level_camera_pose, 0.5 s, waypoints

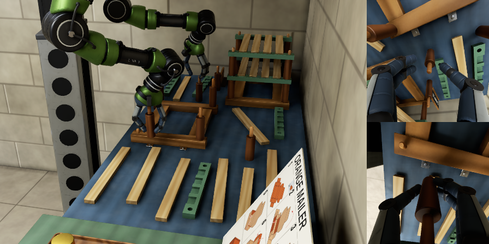R -112 602 1235, 0 100 3, 99 -1 11, 20, tips 0 -19 144, 12 18 146, -12 19 146. L 55 551 1660, 10 99 3, -79 6 62, 44, tips 0 31 145, 12 -30 146, -12 -30 146. Base. Camera 688, 0 43 91, 100 0 0
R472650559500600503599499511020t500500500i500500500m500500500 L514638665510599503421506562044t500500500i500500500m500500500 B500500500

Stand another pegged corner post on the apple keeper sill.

R460649576497600500600503503005t500519492i500484494m500482493 L517635671495600507447491585044
